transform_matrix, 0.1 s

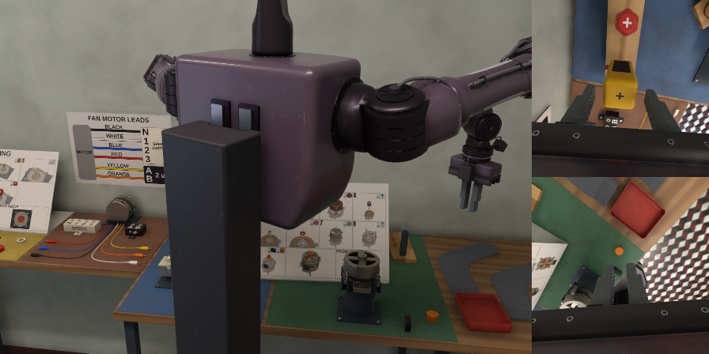R 566 -243 1118, 0 0 -100, -30 -95 0, 15. L 471 632 1034, 0 0 -100, -81 -58 0, 62. Base. Camera -642 -502 1606, 75 56 -35, 60 -80 0
right matrix: 0.954 -0.300 0.001 0.566 -0.300 -0.954 -0.002 -0.243 0.002 0.001 -1.000 1.118; gripper: 0.015
left matrix: 0.581 -0.814 0.002 0.471 -0.814 -0.581 -0.002 0.632 0.003 0.000 -1.000 1.034; gripper: 0.062
base: 0.000 0.000 0.000

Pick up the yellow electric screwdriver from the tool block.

right matrix: 0.954 -0.300 0.001 0.566 -0.300 -0.954 -0.001 -0.243 0.001 0.001 -1.000 1.118
left matrix: 0.580 -0.814 0.003 0.471 -0.814 -0.580 -0.001 0.633 0.002 -0.002 -1.000 1.010
